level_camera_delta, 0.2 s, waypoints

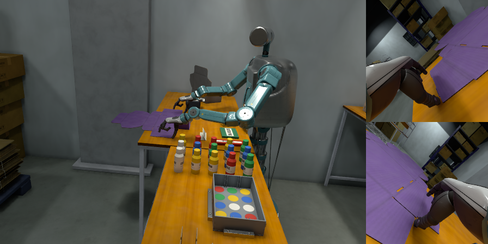R 12 629 1990, -34 94 0, -94 -34 2, 50, tips 13 3 124, 15 92 126, 6 44 74. L -61 629 1512, -33 94 5, 93 34 -15, 49, tips 13 -3 124, 15 -91 125, 6 -43 74. Base. Camera 658, 2 34 94, 100 -6 0

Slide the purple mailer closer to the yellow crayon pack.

R499503493500500500502t503498500i500499500m500500500 L500502507500500501502t503502500i500500500m500500501 B500500500
